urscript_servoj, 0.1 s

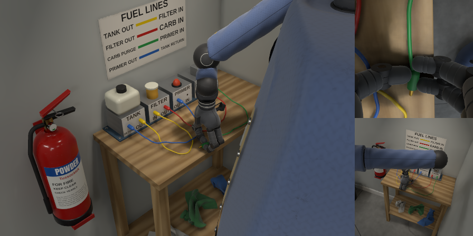R joints 62 88 -100 112 -55 -14 -38, 427 -642 1, -1 0 -100, -84 54 0, 3, tips 0 -15 157, 15 6 159, -15 14 159. Torso joints 888. Base. Camera 64 424 919, 34 -75 -57, -92 -39 -4
servoj([1.0852, 1.5343, -1.7487, 1.9495, -0.9555, -0.2515, -0.6646])
rq_move(251)
set_thumb([0.000, -0.015, 0.157])
set_index([0.015, 0.006, 0.159])
set_middle([-0.015, 0.014, 0.159])
set_torso([0.888])
set_base([0.000, 0.000, 0.0000])

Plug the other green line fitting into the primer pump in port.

servoj([1.0896, 1.5394, -1.7419, 1.9557, -0.9660, -0.2496, -0.6635])
rq_move(255)
set_thumb([0.000, 0.000, 0.149])
set_index([0.015, -0.007, 0.151])
set_middle([-0.015, 0.001, 0.152])
set_base([0.000, 0.000, -0.0004])
